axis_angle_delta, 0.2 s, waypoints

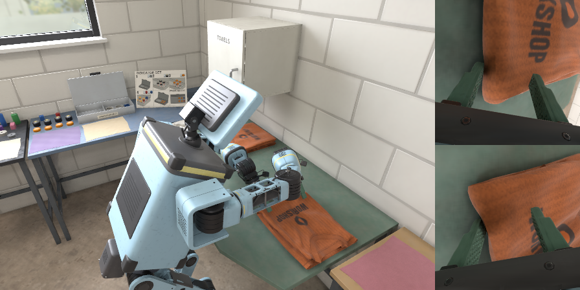R 609 -126 35, 11 -61 -79, -7 -79 60, 60. L 418 -115 35, 16 -60 -78, -12 -80 59, 60. Base. Camera -210 -838 950, 40 75 -52, 88 -48 -1

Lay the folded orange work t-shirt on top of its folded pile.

right position: 0.1 -0.6 0.0; rotation: -0.79 0.32 -0.52 0.1
left position: 0.1 -0.4 -0.1; rotation: -0.96 -0.26 0.06 0.2
base: 0.0 0.0 0.0
